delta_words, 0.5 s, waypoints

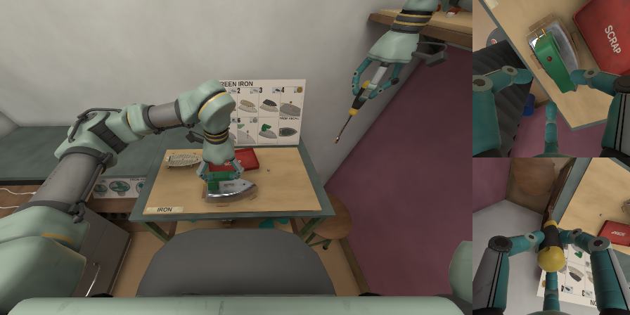R 383 225 454, -1 100 -1, -100 -1 9, 25, tips 0 -20 145, 17 10 145, -19 11 146. L -48 407 299, 0 100 0, -7 0 100, 58, tips 0 37 138, 32 -19 139, -32 -18 139. Base. Camera 559, 0 75 67, 100 0 0

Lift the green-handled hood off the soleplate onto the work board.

R left 1 up 1 close 15t498524486i476489486m530478476 L right 1 down 48 tipleft 1 close 1t500500500i500500500m500500500 B500500500
